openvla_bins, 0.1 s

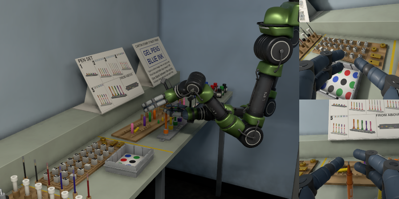R 88 48 1670, -89 -14 43, 45 -32 83, 14, tips 0 -16 145, 12 15 147, -12 15 146. L -13 34 1478, -90 43 3, 6 4 100, 15, tips 0 17 146, 12 -16 146, -12 -16 147. Base. Camera 1545, 0 -95 -30

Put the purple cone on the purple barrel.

134 126 124 128 128 128 30 128 128 128 128 128 128 128 128 128 128 128 128 128 128 128 32 128 128 128 128 128 128 128 128 128 128 128 128
